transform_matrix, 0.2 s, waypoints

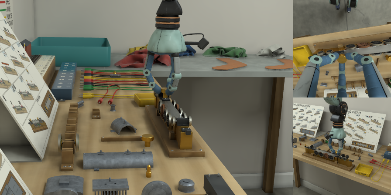R 404 23 84, -1 0 -100, 41 91 -1, 19, tips 0 -18 146, 15 10 146, -15 8 146. Base. Camera 340 1053 304, 10 -97 -23, -99 -11 3
matrix: -0.912 0.411 -0.006 0.404 0.411 0.912 -0.004 0.023 0.004 -0.006 -1.000 0.084; gripper: 0.019; thumb: 0.000 -0.018 0.146; index: 0.015 0.010 0.146; middle: -0.015 0.008 0.146
base: 0.000 0.000 0.000

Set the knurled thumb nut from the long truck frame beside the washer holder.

matrix: -0.998 -0.056 -0.003 0.404 -0.056 0.998 -0.006 0.023 0.003 -0.006 -1.000 0.085; gripper: 0.004; thumb: 0.000 -0.010 0.143; index: 0.003 0.002 0.140; middle: -0.002 0.002 0.140
